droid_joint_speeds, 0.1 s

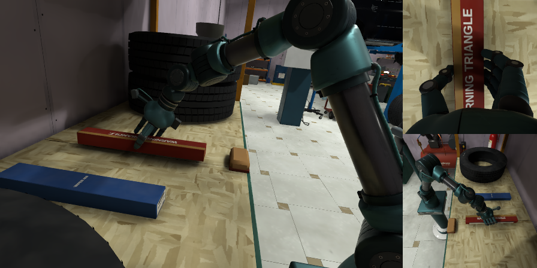R joints 33 27 95 -15 29 67, 630 -302 55, 51 -6 -86, 0 -100 7, 55, tips 0 -40 144, 35 29 146, 12 34 147, -12 33 147, -35 32 147. Camera 373 374 355, 9 -93 -35, -99 -13 10

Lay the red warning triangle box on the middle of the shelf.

[0.00, 0.06, 0.07, 0.02, -0.12, -0.04, 0.68, 0.000, 0.000, 0.000, 0.000, 0.000, 0.000, 0.000, 0.000, 0.000, 0.000, 0.000, 0.000, 0.000, 0.000, 0.000]
